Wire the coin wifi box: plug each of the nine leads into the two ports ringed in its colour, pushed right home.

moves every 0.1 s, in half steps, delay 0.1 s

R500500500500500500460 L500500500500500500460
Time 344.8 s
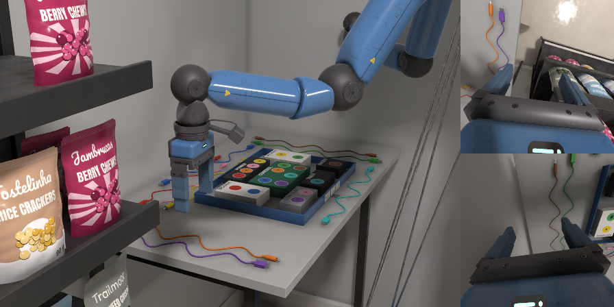C519 R602614754500600500461500408094e634575684 L481615519500600500460500408094e555564547

R492502498498508504460 L509502518500502500460
R480504500495520506460 L525504545499504502460
R469506501492532512500 L540508574499504502460
R459510498488542516460 L554510596500506504460
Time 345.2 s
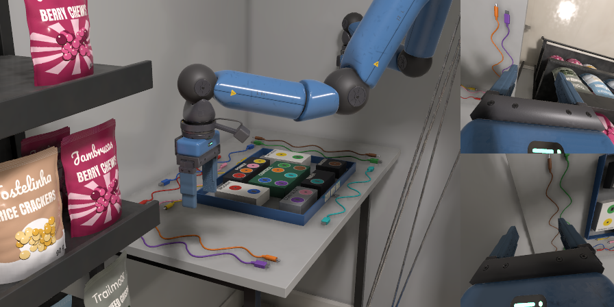C519 R599615754498600498454498411082e634575685 L483615523499600500459500409077e559566550

R454510498487550518466 L560510603500508504469
R452508499485552517500 L562508602500508504500
R450508499485552517500 L554506587501508503500
R448508498485552517500 L542506566501506503500
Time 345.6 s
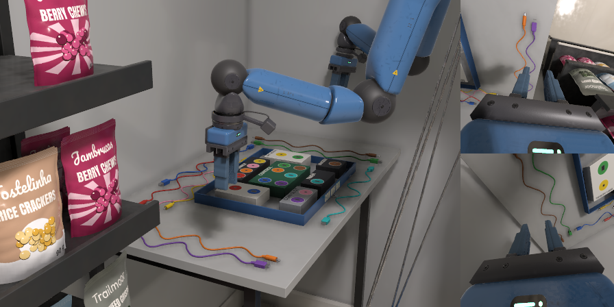C519 R588617754481598491424480438033e632574687 L498617548496600499454497412032e575574560

R448506498483550517500 L523506540
R449506500483550518500 L508504515
R449506500483552518500
R451506501483552518500
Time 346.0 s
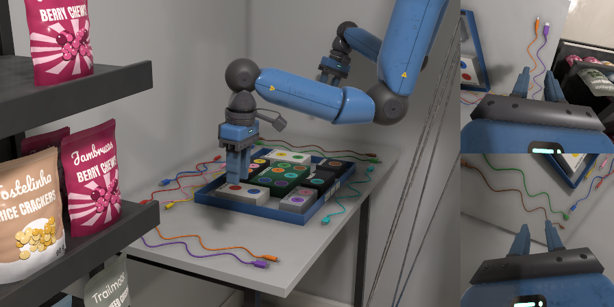C519 R576619753465593490410463476033e632574688 L502618555494600499452497412032e583576563

R451506501481550517500
R453506502481550517500
R452504504481550517500
R453504502479550517500
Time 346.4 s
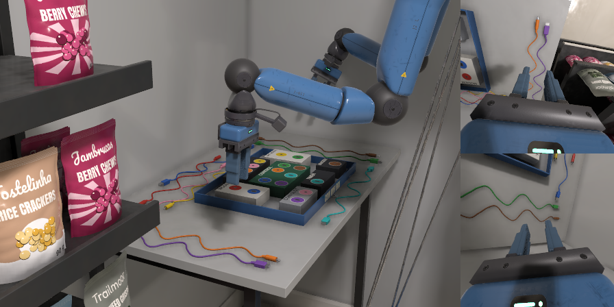C519 R565620754449586494415451517033e631574687 L502618555495600500452497412032e583576563

R453504502479550517500
R452504504478550518500
R452504504478548518500
R454502505478548518500
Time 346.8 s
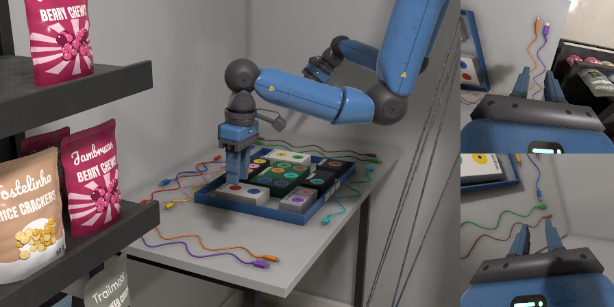C519 R554622755437578501436447556033e631575685 L502618555495600500452497412032e583576563

R454502505478548518500
R455502506475548519500
R456504504475548519500
R458504505475546519500
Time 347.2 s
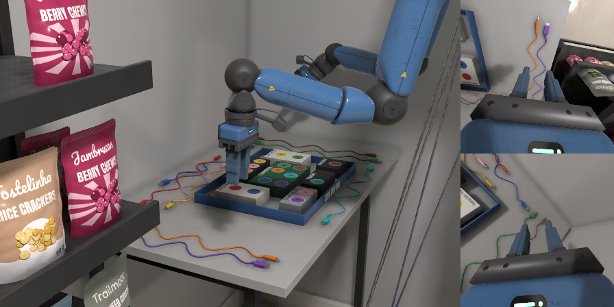C519 R545622756430571511465452580033e630575683 L502618555495600500452497412032e583576563

R457504506476546522500
R457504506476546524500
R459504507474544523500
R461502508476544524500
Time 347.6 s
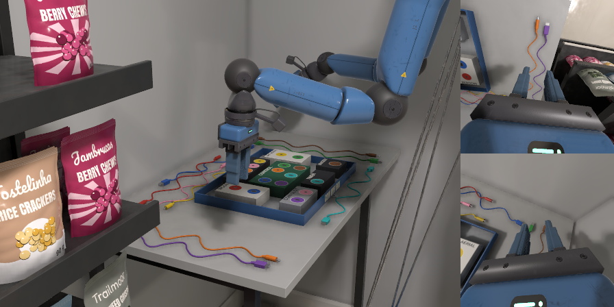C519 R534624757425561526508469595033e629575681 L502618555495600500452497412032e583576563

R462502506475542526500
R464504505476538527500
R471502506481532522500
R478502505485524517500
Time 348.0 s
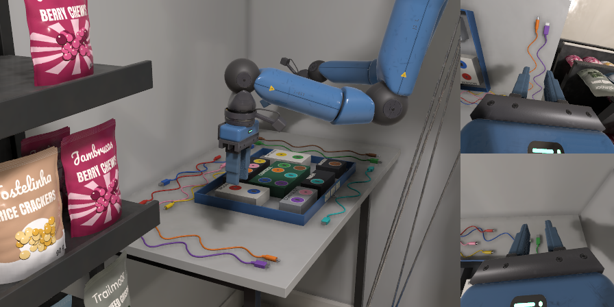C519 R526625759424553539541492591033e626575682 L502618555495600500452497412032e583576563

R488500503490514511500
R496500500496506505500
hold
hold
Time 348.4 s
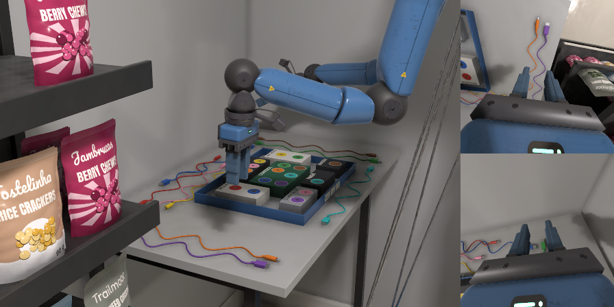C519 R523625760425550543549500587033e624574682 L502618555495600500452497412032e583576563

hold
R500504500 L500504500
R500516500e500516500 L500514500e498516499
R500530500e501534498 L500530500e498534499
R502542501e501542498 L500542500e500542500
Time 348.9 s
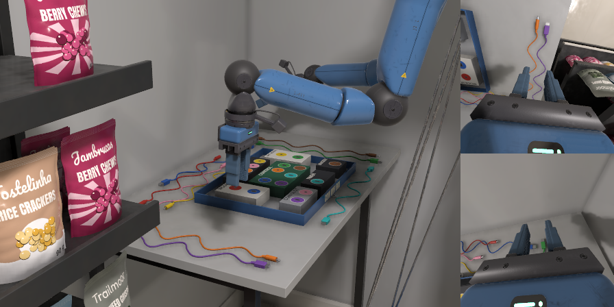C519 R523625760425550543549500587033e624575682 L502619555495600500452497412032e583578563

R500550500e499540502 L500550500e502540501
R500550500e497538501 L500550500e502540501
R500540500e500540500 L500542500e500540500
R500536500e501540498 L500536500e500540500
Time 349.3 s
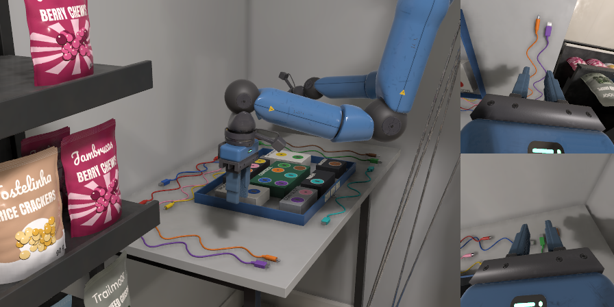C519 R523636759425550543549500587033e623584682 L502629555495600500452497412032e583587563

R501538498e500540500 L501536498e500540500
R500536500e500540500 L501536498e500540500
R502538501e500540500 L502538501e500540500
R502536501e500540500 L502536501e500540500
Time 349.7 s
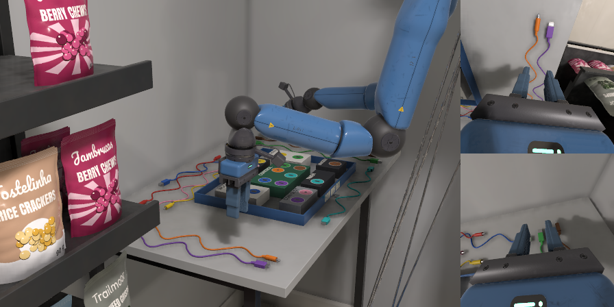C519 R523646759425550543549500587033e623593682 L502639555495600500452497412032e583596563

R500528500e504540497 L500528500e496540500
R500512500e503526499 L500512500e496524500
hold
L500500500
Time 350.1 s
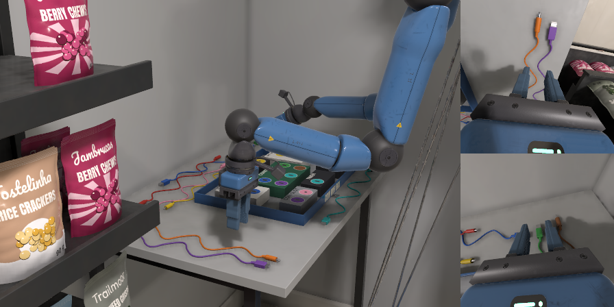C519 R523652760425550543549500587033e624601682 L502645555495600500452497412032e583604563

hold
hold
R496512503500498500500
R494524504500496500500
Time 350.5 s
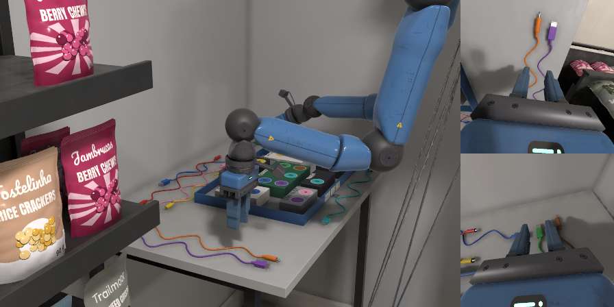C519 R523652760425550543549500587033e624601682 L502645555495600500452497412032e583603563

R493530506500494500500
R494534508500494500500
R495528506
R499522502
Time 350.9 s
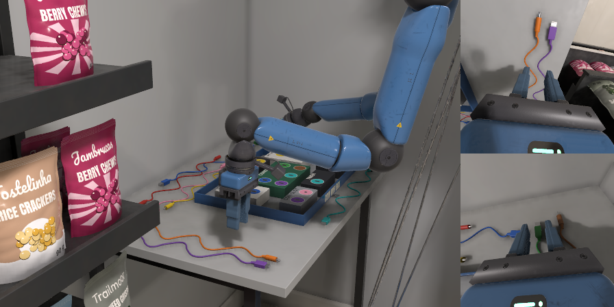C519 R522658761423550540546500589033e620599686 L502645555495600500452497412032e583603563

R500514500
R501508498
R501504498
hold
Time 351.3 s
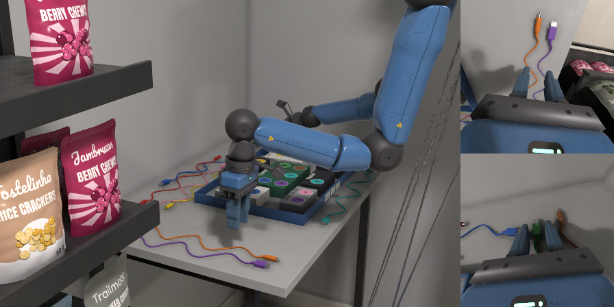C519 R521661761423550540546500589033e619598687 L502645555495600500452497412032e583603563

hold
R501502498498498499467
hold
hold
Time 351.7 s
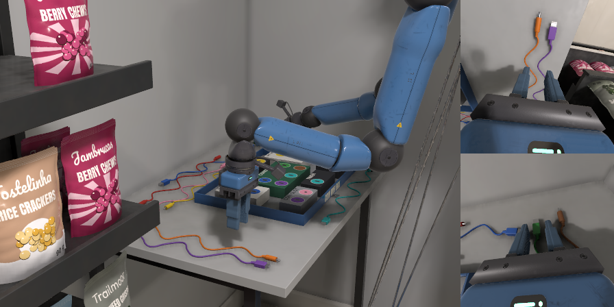C519 R521661761423550539545500589033e619598687 L502645555495600500452497412032e583603563

hold
hold
hold
hold
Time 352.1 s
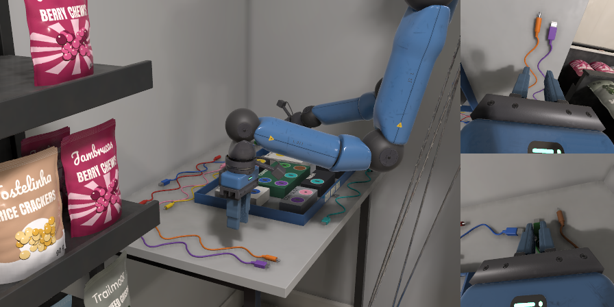C519 R521661761423550539545500589014e619598688 L502645555495600500452497412032e583603563

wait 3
R500500500 L500496500
R500488500e499484502 L500484500e498484499
R500470500e497466501 L500470500e500466500
R500454500e501458498 L500456500e498458499
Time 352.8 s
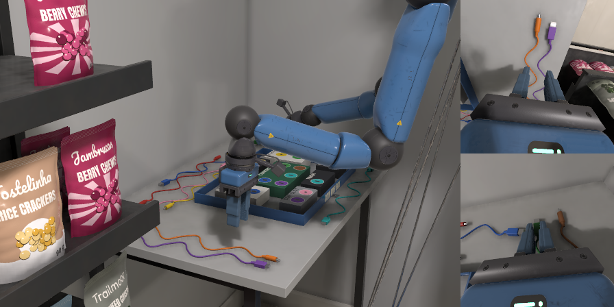C519 R521659761423550539545501589014e619597687 L502642555495600500452497412032e583602563

R500446500e504462495 L503448499e496458500
R500450500e504462497 L501452498e498460499
R500458500e501462498 L500460500e498460499
R500462500e501462498 L499462502e500460500
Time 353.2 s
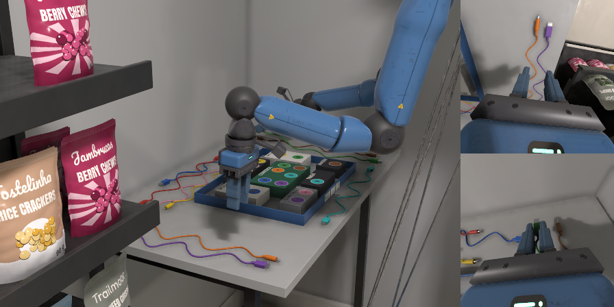C519 R521648761423550539545500589014e619588687 L502632555495600500452497412032e583593563

R500462500e500462500 L500462500e500460500
R500462500e500460500 L500462500e500460500
R500462500e500460500 L500462500e500460500
R500468500e496460503 L500470500e502462501
